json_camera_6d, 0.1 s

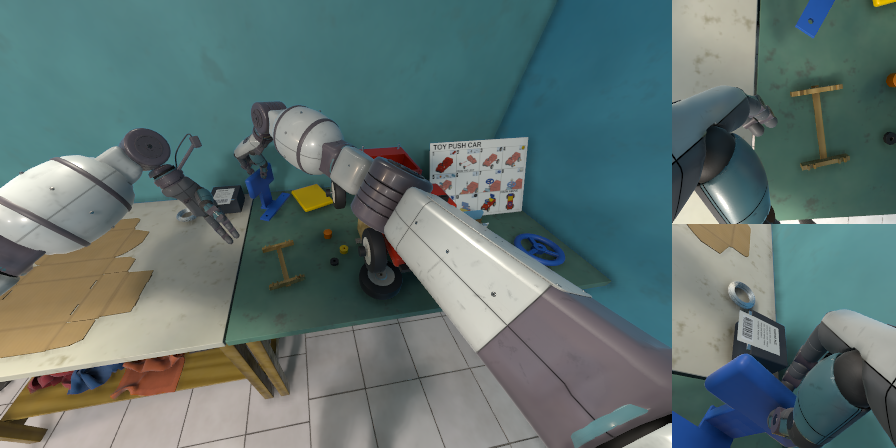R -290 -189 836, 6 55 83, -96 -20 20, 6, tips 22 39 153, 24 75 154, 9 55 78. L -291 15 609, 70 71 -6, 24 -31 -92, 119, tips 21 28 143, 30 -144 144, 5 -144 145. Base. Head -9 41. Camera 1412, 0 -75 -66
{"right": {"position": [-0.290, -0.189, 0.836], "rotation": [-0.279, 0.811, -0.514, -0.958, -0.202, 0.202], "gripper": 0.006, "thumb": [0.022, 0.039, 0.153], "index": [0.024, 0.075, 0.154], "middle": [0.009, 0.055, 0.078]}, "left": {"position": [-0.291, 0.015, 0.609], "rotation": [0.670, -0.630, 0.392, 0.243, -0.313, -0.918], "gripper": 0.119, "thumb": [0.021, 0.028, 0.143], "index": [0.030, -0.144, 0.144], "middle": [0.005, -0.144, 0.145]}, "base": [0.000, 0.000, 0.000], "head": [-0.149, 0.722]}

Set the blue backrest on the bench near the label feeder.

{"right": {"position": [-0.307, -0.163, 0.858], "rotation": [-0.224, 0.821, -0.526, -0.975, -0.182, 0.131], "gripper": 0.000, "thumb": [0.026, 0.071, 0.140], "index": [0.030, 0.044, 0.141], "middle": [0.009, 0.055, 0.078]}, "left": {"position": [-0.291, 0.014, 0.608], "rotation": [0.670, -0.631, 0.392, 0.243, -0.312, -0.918], "gripper": 0.119, "thumb": [0.021, 0.028, 0.143], "index": [0.030, -0.144, 0.145], "middle": [0.005, -0.145, 0.145]}, "base": [0.000, 0.000, 0.000], "head": [-0.152, 0.720]}
